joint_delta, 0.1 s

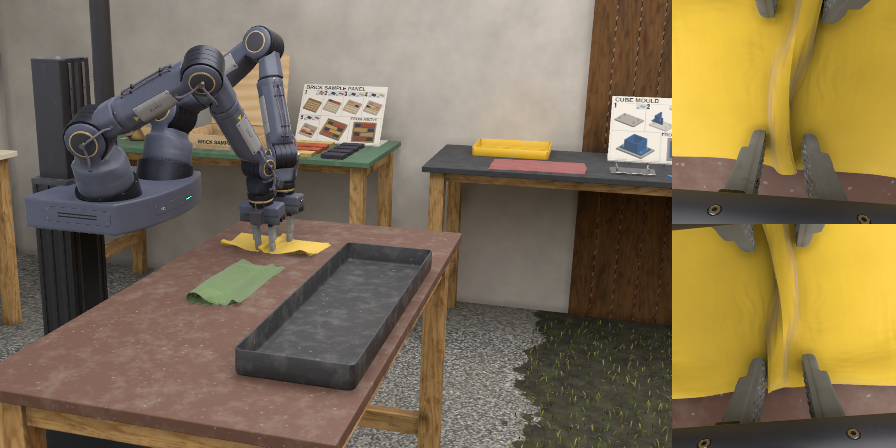R joints -11 65 14 102 -55 29 -16, 416 25 15, 1 16 -99, 100 -6 0, 30. L joints -10 55 -5 109 -42 24 -47, 425 129 14, 0 0 -100, -100 7 0, 30. Torso joints 573. Base. Camera 1222 -1916 618, -29 92 -25, 95 30 1

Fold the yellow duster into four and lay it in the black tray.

R499508498494499498500490 L505504498499497496497490 T499 B500500500
